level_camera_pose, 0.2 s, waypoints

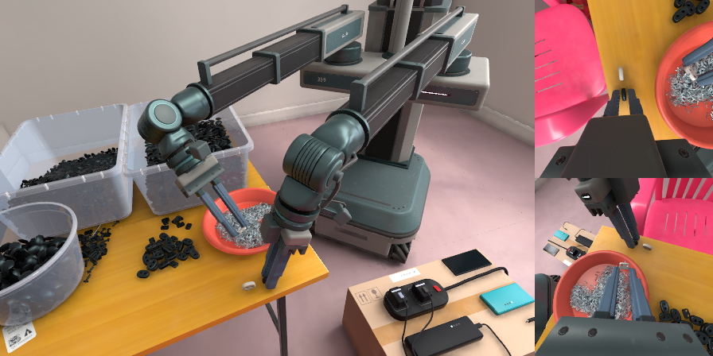R -82 420 409, 53 75 -39, -73 18 -66, 16. L -23 467 329, -30 95 -9, -28 0 96, 15. Camera 1102, -3 60 80, 100 6 0
R479605352553575461427518434016 L494617332470595491472500596015

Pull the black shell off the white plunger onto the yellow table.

R479605352553575461427518434000 L494617332470595492472500596028
